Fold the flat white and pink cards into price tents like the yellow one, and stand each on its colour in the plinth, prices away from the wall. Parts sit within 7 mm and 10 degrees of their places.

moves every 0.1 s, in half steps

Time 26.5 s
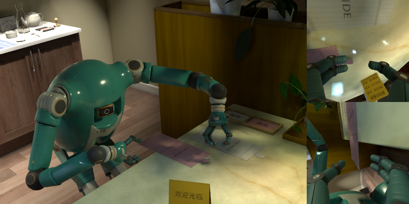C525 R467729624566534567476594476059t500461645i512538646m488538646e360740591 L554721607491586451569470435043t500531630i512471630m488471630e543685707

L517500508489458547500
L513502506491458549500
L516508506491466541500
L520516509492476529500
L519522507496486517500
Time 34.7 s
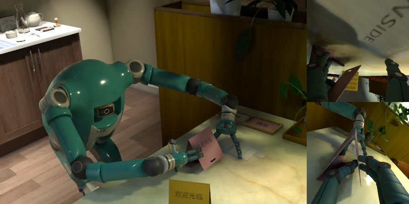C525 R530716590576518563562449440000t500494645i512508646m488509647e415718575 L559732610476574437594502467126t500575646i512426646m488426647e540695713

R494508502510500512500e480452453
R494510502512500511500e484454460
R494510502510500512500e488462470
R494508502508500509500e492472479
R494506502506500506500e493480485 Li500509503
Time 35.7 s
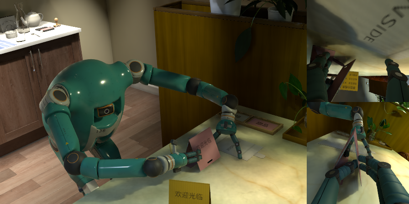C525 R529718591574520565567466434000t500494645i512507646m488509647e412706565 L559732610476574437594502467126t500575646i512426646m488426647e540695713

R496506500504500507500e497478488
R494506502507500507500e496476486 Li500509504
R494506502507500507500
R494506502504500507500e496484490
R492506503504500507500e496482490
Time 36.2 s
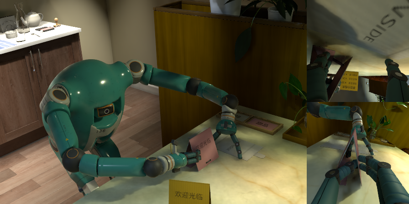C525 R528719592572520566569474432000t500494645i512507646m488509647e412701562 L559732610476574437594503467126t500575646i512426647m488426647e540695713

R492506503506500506500e496482490 Li500509503
R492506503506500506500e497484492
R494506502504498507500e498486494
R494504502503498505500e500490496
R494504502502500503500
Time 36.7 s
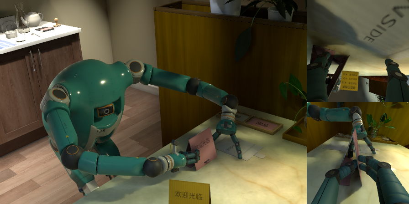C525 R527719593571521567570482431000t500494645i512507646m488509647e412697561 L559732610476574437594503467126t500575646i512426647m488426647e540695713

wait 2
Li500509502
hold
Rt500496500i500503499m500504499
hold
Rt500496499i500504499
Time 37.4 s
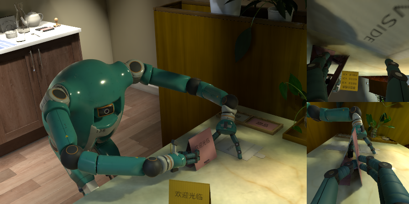C525 R527719593571521567570482431001t500492645i512509645m488511646e411696560 L559732610476574437594502467126t500575646i512426646m488426647e540695713

Rt500497499i500504500m500505500
Rt500498500i500505501m500503501
Rt500498501m500501501 Li500509504
Ri500502501
Ri500501501
Rt500499501
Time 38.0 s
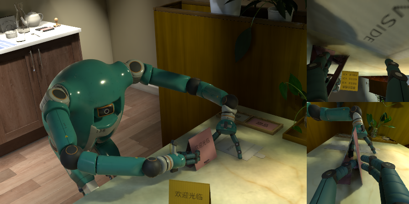C525 R526719593571521567570482431009t500488645i512515646m488514647e411696560 L559732610476574437594502467126t500575646i512426647m488426647e540695713

hold
Rt500498501
hold
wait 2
R503502501t500501500
Rt500501499
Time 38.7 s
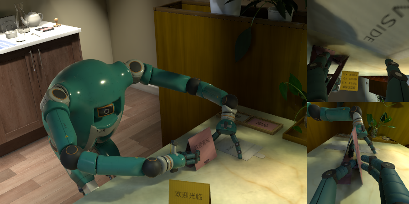C525 R527719593571521567570482431010t500487646i512515646m488514647e411696560 L559732610476574437594502467126t500575646i512426647m488426647e540695713

R503502501t500502499
Rt500502499
Rt500501500 Li500509503
Rt500499500
L501512502t500495500i500509501m500504500
R496500493 L505506504t500488500i500513500m500512500
R489500486e490490492 L507498507t500489500
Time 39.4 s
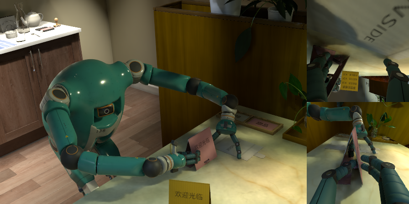C525 R526719593571521567570482431009t500488645i512515646m488514647e411696560 L559732610476574437594502467123t500570646i512428646m488432647e540695713

R481500481e485484488 L516496514t500490500i500514501m500511500
R479500478e483482487 L524498523t500493499i500513500m500511499
R477500479e483480487 L529496531t500494499i500513500m500511499
R476498477e483480487 L530490536501502497500t500495499i500513500m500511499
R474494474e481480488 L517476530504508495500t500494500i500513500m500513500
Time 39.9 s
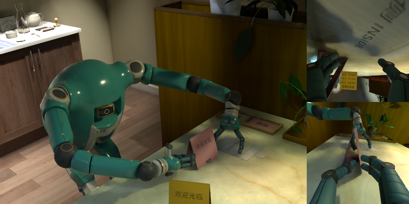C525 R521719587571521567570482431009t500488645i512515646m488514647e406691557 L566730617477574437594500466091t500557645i512449646m488449646e541694717

R472492468e479482490 L499466522508512495500t500493500i500513500m500513500
R469488463 L484456512512516493500t500492500i500512500m500513500
R468488464 L476452511515518490500t500491500i500512500m500512500
R474488469 L472448508515518490500t500491500i500512500m500512500
R483492480 L471448507514518491500t500491500i500511500m500510500
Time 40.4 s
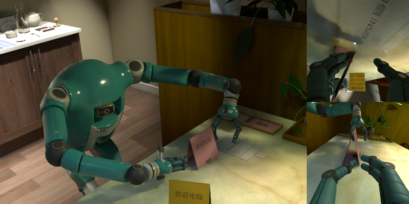C525 R513716578571521567570482431009t500488645i512515646m488514647e400687554 L562718621475583449588498453061t500546645i512467646m488468646e543685716

R492496491 L472448508515520493500t500490500i500505500m500504500
L472448508516520492500t500488500i500504500m500503500
L471452502515518490500t500488500
R500500500 L469458496514518491500t500499500i500502500m500502500
L468468487510514494500t500497499i500505499m500505499
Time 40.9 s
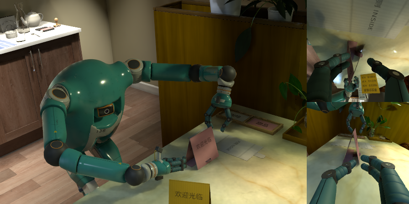C525 R512716577571521567570482431009t500488645i512515646m488514647e399687554 L554705622475591466578498438040t500531645i512474646m488473646e544675709

L467478478505508497500t500499500i500500501m500499500
L467484471503506498500t500493499i500502500m500502500
L467488466503504498500t500498501i500498501m500498501
L466490465503504498500t500498500i500501499m500502500
L467490466504506500500i500499500m500499501
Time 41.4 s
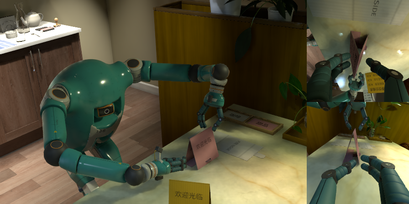C525 R512716577571521567570482431009t500488645i512515646m488514647e399687554 L545701615476593471574499433036t500528645i512475647m488475646e543673699

L466490465504506500500t500499500m500499500
L467490466505504497500
L474492474
L484494482502502499500
L492498491
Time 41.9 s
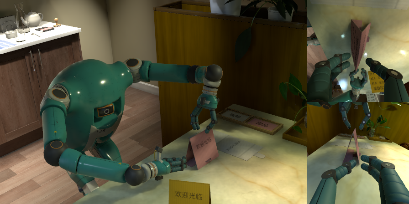C525 R512716577571521567570482431009t500488645i512515646m488514647e399687554 L537698607476594476572500431036t500527645i512475647m488474646e540670690

hold
hold
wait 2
R497498502495498496500 L509512504500506500500t500495500i500505500m500505500
R493496504491498489500 L519526507500510500500
R492494505489500486500 L515536505500508500500t500495500i500505500
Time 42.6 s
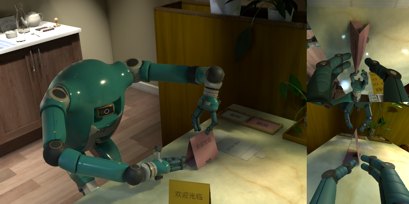C525 R511715577571521567570477432009t500488645i512515646m488514647e398687554 L539701607475594477569501428029t500524645i512477647m488477646e540671690

R489494509485500484500 L506538501t500495500i500505500m500505500
R489492509484498482500 L500532500t500495500i500505500m500505500
R489492509484498482500 L500524500t500495500i500505500
R489494509484498482500 L500514500t500495500i500505500m500505500
R489492509485498481500 Lt500495500i500505500m500505500
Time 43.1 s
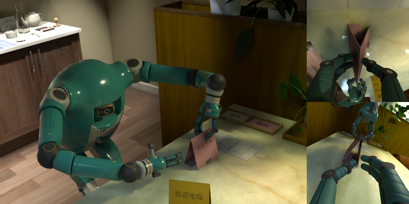C525 R508713579574518565565456438009t500488645i512515646m488514647e392689553 L539708608475594477568500427017t500517645i512483647m488483646e540675691

R488494507485498481500 Lt500501500i500500499
R488492507484498482500 Li500500499m500505500
R489492509485498484500 Lt500497499i500503499m500501500
R489492509485498484500
R488492510484498482500 Lm500499500
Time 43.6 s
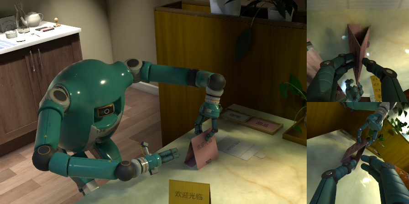C525 R505711582576514564556437447009t500488645i512515646m488514647e387691553 L539708608475594477568500427015t500517646i512484647m488486647e540675691

R486492511485498481500
R485490510485498481500 Lm500501499
R485490510484498482500 L500500500
R486490511484498482500 L500488500
R489490512484498482500 L500472500
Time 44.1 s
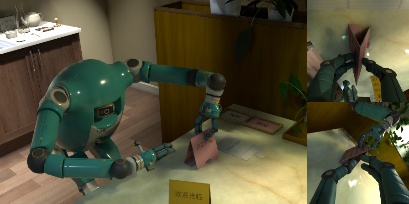C525 R501708585577509563544420458009t500488645i512515646m488514647e382694554 L539707608475594477568501427015t500517646i512483647m488485647e540675691

R488490510484498482500 L500458500
R486490511485498484500 L504454502500498500500
R486490511485498484500 L512460511500492500500
R486490511484498482500 L522470519500484500500
R488492510484498482500 L534484531500474500500
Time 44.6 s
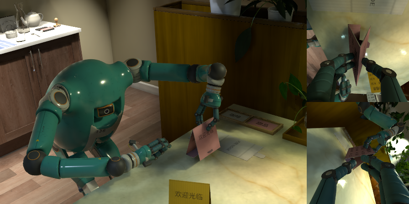C525 R497705588577506563530409472009t500488645i512515646m488514647e377697555 L542697610476594475573500431015t500517646i512483647m488485646e541669692

R488490510484498482500 L541494538500468500500
R486490511485496484500 L544500543500466500500
R486490511485496484500 L546500542500464500500
R486492511484498482500 L547500544500464500500
R488494510484498482500 L546502542500464500500
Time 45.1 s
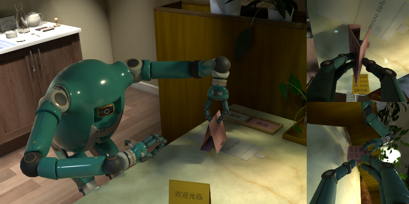C525 R493703591576502564514402487009t500488645i512515646m488514647e374699556 L554696621486594469591500458015t500517646i512483647m488485646e544669706

R488494510482498483500 L547500544500464500500
R486494511482498483500 L547500544500464500500
R486494511484498482500 L546500542500464500500
R486494511485496484500 L546502542500464500500
R488494510483496485500 L546500542500464500500
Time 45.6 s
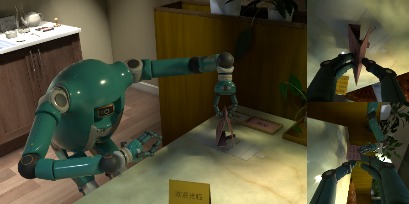C525 R490701594575500566497400503009t500488645i512515646m488514647e371702557 L567696633497594465600500492015t500517646i512483647m488485646e544668719

R488496510482498483500 L547500544501464502500
R486498511482498483500 L546500542500464500500
R486498511482496483500 L546500542502464499500
R486500511485496484500e492520510 L546500542502464499500
R488500510485498484500 L547500541500464500500
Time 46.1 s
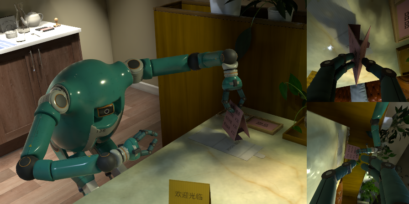C525 R486700596573499568481404519009t500488645i512515646m488514647e368705559 L580696645509594467597500526015t500517646i512483647m488485646e544666727

R486502511482498483500 L547500544500464500500
R486500511482498483500 L546500542500464500500
R486502511483498485500 L546500542500464500500
R488502510483498485500 L546500542500466500500
R488502510482498483500 L545502540500466500500
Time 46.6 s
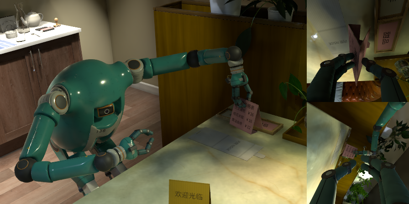C525 R482701599572498569466412534009t500488645i512515646m488514647e365708561 L593696657519594471582500557015t500517646i512483647m488485646e543664733

R488500510482498483500 L547502541502466499500
R486502511481498486500 L550502542502474499500
R486502511481498486500 L551504543500484500500
R486502511482498483500 L553506542
R486502511483496485500 L555508541
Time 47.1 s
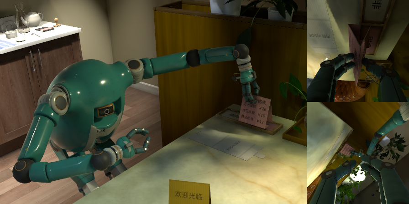C525 R478701603571499571452426547009t500488645i512515646m488514647e362710563 L607697669524594476569500572015t500517646i512483647m488485646e542664733

R486500509483498485500 L546512532
R486502509483498485500 L537516524
R489502509485498488500 L523514509
R494500506490498492500 L510512501
R497502502495500496500 L503506498
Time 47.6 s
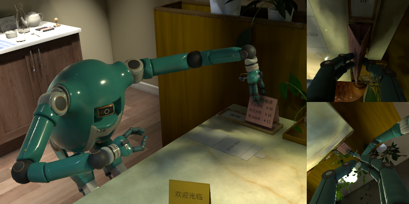C525 R475701605569500572443440555009t500488645i512515646m488514647e360712564 L615701674524594476569500572015t500517646i512483647m488485646e543665731

hold
hold
hold
hold
R500498500
hold
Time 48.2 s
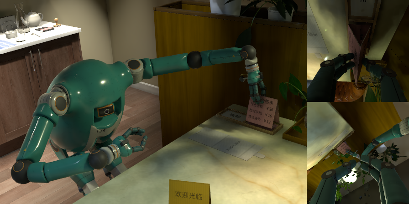C525 R475701605570500572443440556009t500488645i512515646m488514647e360712564 L615701674525594476569500572015t500517646i512483647m488485646e543665730

hold
hold
L500504504501500497500
L500508507502500496500
L502510506
L501514502
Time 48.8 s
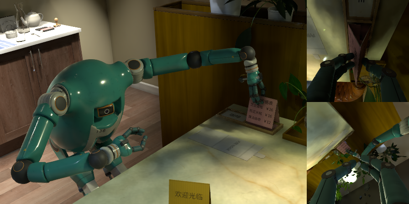C525 R475701605570500572443440556009t500488645i512515646m488514647e360712564 L616702675526594477569498572015t500517646i512483647m488485646e543666732

L500516500
L499514498
L500510500
L500508500
hold
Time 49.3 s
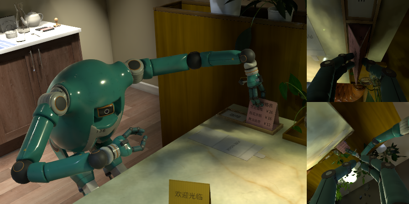C525 R475701605570500572443440556009t500488645i512515646m488514647e360712564 L616705675526594477569498572015t500517646i512484647m488485646e543667733

R500500500
hold
hold
R496500505494500494500t500489500i500507500m500507499 Lt500499500i500502500m500501500
R492502510487500487500t500481500i500515500m500516499 L500502500t500499500i500501500m500500501
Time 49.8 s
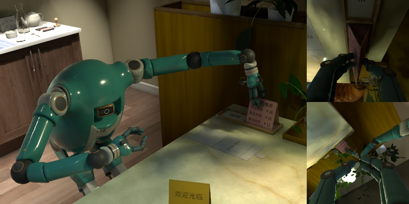C525 R474701606570500572441444558017t500483645i512518646m488517646e359712564 L616705675526594477569498572015t500517646i512484647m488485646e543667733

R489502516481500481500t500475500i500522500m500523500 Lt500502500i500498500m500498500
R486502519478500476500 L500502500t500503500i500497500m500497500
R485504521475498476500 L500496500t500504500i500495500m500495500
R487506520475500476500m500504500 L500488500t500508500i500492500m500492500
R485506521475500476500 L498478501t500515500i500485500m500484500
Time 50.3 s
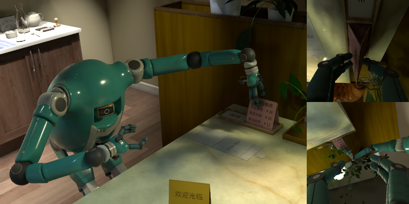C525 R470702611570500572431472567059t500461645i512537646m488538647e356716568 L616704675526594477569498572028t500524646i512477647m488479647e543666732

R484508520476500477500 L496472505t500521500i500479500m500478500
R484510520478500476500e489526524 L493462504t500525500i500475500m500474500
R485514521477498474500e489530528 L490456504t500527499i500473499m500472499
R485516521475498476500e490524525 L485462495500502500500t500528499i500472499m500472499
R487516520476500477500 L478472488500506500500t500525500i500474499m500476500
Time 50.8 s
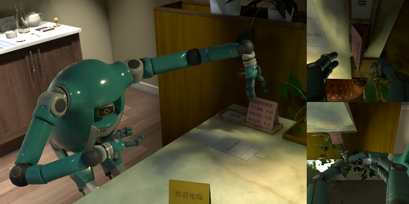C525 R466706616569500572428504569059t500461645i512537646m488538647e353722574 L613694675526594477570498571105t500562646i512439647m488440647e542662733

R485516521476498477500 L472484478500514500500t500515500
R484516520475496476500 L469490470498522501500m500490499
R486516519476494477500 L465500463498526501500t500503499m500496500
R487516517474494478500 L460504459498526501500i500499500
R489516516474494478500 L459504457497526502500m500499500
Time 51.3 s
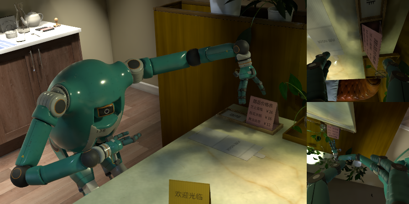C525 R462710622567502575430537562059t500461645i512537646m488538647e350727580 L603692665520594471584499555126t500574645i512426646m488426647e542663733

R492518514474494478500 L459506457497528502500
R498518508474494478500 L459508457498528501500
R502516503474492481500 L462512458498526501500
R506514501472492482500 L464516459499526503500
R506514501474492481500 L468522461498526501500
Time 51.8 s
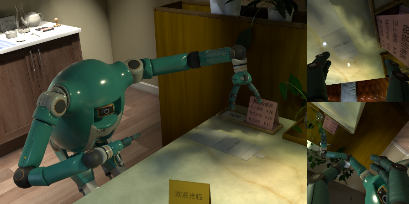C525 R462715623562508578437563544059t500461645i512537646m488538647e353730581 L592696654510593466595501532126t500575645i512426646m488426647e543665730

R506516498473494479500 L474528462498526501500
R506516498471494480500 L478532465498526501500
R506516498472494482500 L479538466498526501500
R506514498472494482500 L480542468498526501500
R507514500472496482500 L481542467497526502500
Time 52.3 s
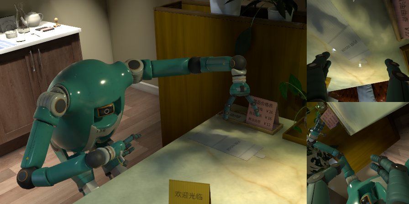C525 R464719623560517578449583522059t500461645i512537646m488538647e356730580 L586706644500593463600503507126t500575645i512426646m488426647e544671725

R507516500472496482500 L481542467498526501500
R507516500469496482500 L480544468498526501500
R506514498469496482500 L481542467498526501500
R504514500470498483500 L481542467498526501500
R504516500470498483500 L481540467498524501500
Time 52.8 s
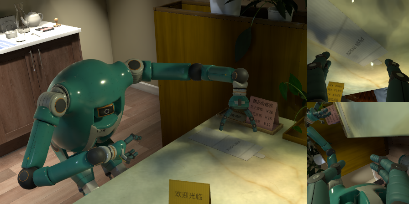C525 R465724623562528573464593495059t500461645i512537646m488538647e358730579 L580718635490592463598504482126t500575645i512426646m488426647e544677717

R506516498470498483500 L486532474498520501500
R507514500472498482500 L489520483498514501500
R504512502477498486500 L495510492500506500500
R503508501486500492500
R502504499492500495500
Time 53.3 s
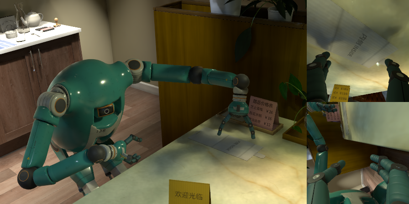C525 R467727623565534568476594476059t500461645i512537646m488538647e357730579 L578721631486592463596504474126t500575645i512426646m488426647e544680713

L501500502500500500500
hold
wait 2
Lt500505498i500496498m500495498
Lt500514492i500486493m500486493
Lt500522485i500477486m500477486
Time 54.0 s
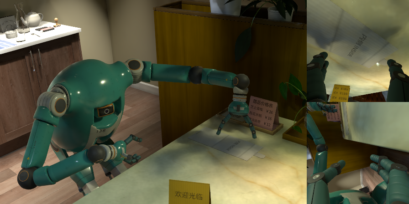C525 R467727623565534568477594475059t500461645i512537646m488538647e357730579 L578722631486592463596504474126t500583641i512418643m488418643e544680713

Lt500522483i500477484m500477484
Lt500515487i500484488m500484488
hold
hold
hold
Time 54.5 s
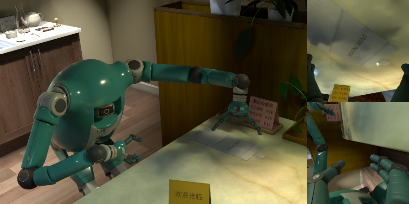C525 R467727623565534568477594475059t500461645i512537646m488538647e357730579 L578721631486592463596504474126t500602626i512398629m488398629e544680713

L500522493500502500500
L500544488
L499554487500502500500
L500550488
L500544493500502500500
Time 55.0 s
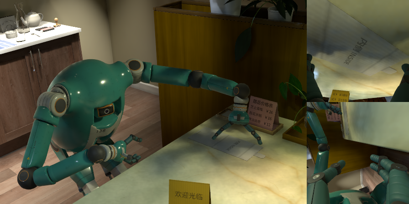C525 R467727623565534568477594475059t500461645i512537646m488538647e357730579 L578733629485592464596505472126t500602626i512398629m488398629e543684710

L501536497
L500524500
L500516500
hold
L496508500
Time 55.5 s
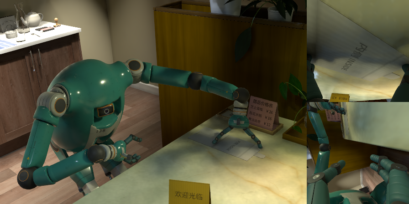C525 R467727623565534568477594475059t500461645i512537646m488538647e357730579 L578737628486592463596503471126t500603625i512398629m488398629e542687710

L483508499
L465508496
L445508495t500499501
L433508495
L429508493t500498501
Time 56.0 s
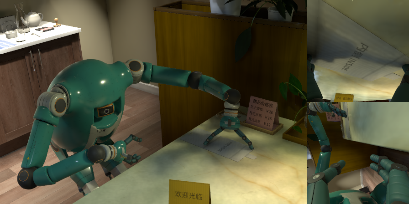C525 R467727623565534568477594475059t500461645i512537646m488538647e357730579 L566737627486592463596503472126t500603625i512398629m488398629e543688715

L429508493
L427508494
L427508494
L427508494502500503500
L427508494
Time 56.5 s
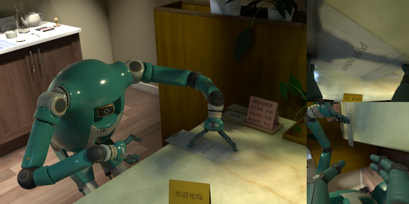C525 R467727623565534568477594475059t500461645i512537646m488538647e357730579 L548737625487592463596502472126t500602625i512397628m488398629e542689719

L427508494
L427508494
L426508492
L427508494
L427508494502500503500
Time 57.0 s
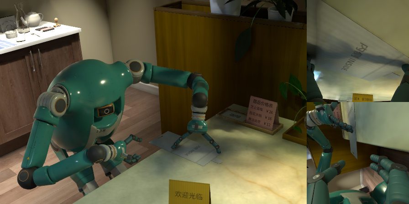C525 R467727623565534568477594475059t500461645i512537646m488538647e357730579 L530737623487592463596502472126t500602625i512397628m488398629e542690719

L430508494
L443508496
L458508498
L476508499
L488506500
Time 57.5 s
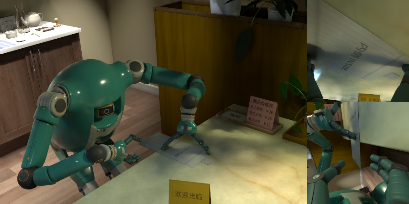C525 R467727623565534568477594475059t500461645i512537646m488538647e357730579 L520737621487592463596502473126t500602625i512397628m488398629e541692716

L494500502
L496490500t500499501
L498472501t500499501
L500456504e507472500
L502454506t500501500
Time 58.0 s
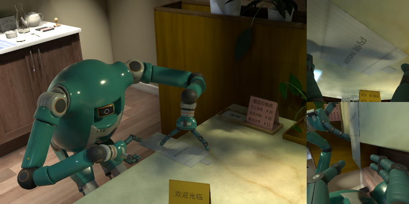C525 R467727623565534568477594475059t500461645i512537646m488538647e357730579 L519730622486592464596504472126t500601626i512398629m488398629e542689715

L504460510
L503476508
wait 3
Lt500498501i500501501m500501501
Lt500492506i500508506m500507506
Lt500483514i500518513m500517513
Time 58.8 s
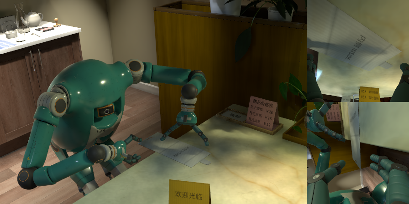C525 R467727623565534568477594475059t500461645i512537646m488538647e357730579 L519726623486592464596504472126t500598629i512402632m488402632e543686716

Lt500477517i500524516m500524516
Lt500480513i500521512m500522512
hold
Lt500494503
hold
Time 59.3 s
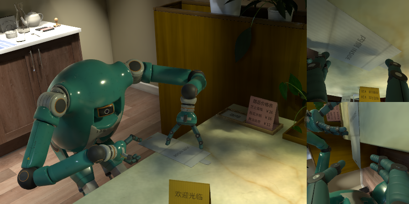C525 R467727623565534568477594475059t500461645i512537646m488538647e357730579 L519726623486592464596504472126t500575645i512425646m488426646e543686716

Li500501501
L502500496500504500500t500492500i500510500m500509500
L506500491501514497500t500488500i500513500m500513500
L510500489500526493500t500489500i500512500m500512500
L512502485501536490500t500491500i500511500m500512500
